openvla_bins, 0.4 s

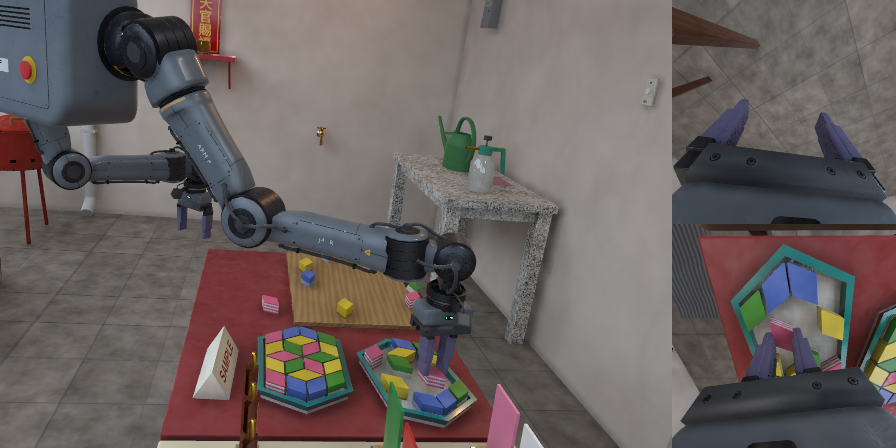R 174 253 1013, -11 95 29, -95 -1 -32, 26. L -433 18 1729, -11 95 30, -82 -25 51, 94. Base. Camera 1340, 11 -95 -30

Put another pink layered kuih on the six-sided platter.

127 139 132 128 128 128 65 128 128 128 128 128 128 255 128 128 128
